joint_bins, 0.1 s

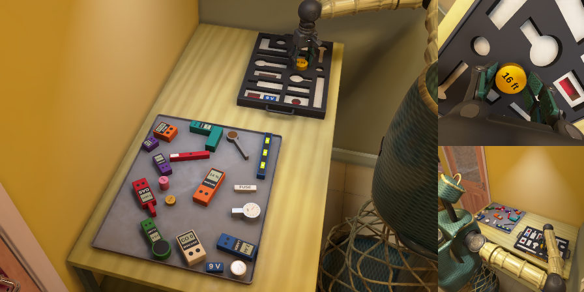R joints 113 88 62 119 88 86 -99, 553 -526 861, 0 -1 -100, 77 64 -1, 64. Torso joints 578. Base. Camera 326 936 1899, 26 -63 -73, -93 -38 0

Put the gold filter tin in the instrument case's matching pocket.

129 128 129 128 129 130 128 161 128 128 128 128
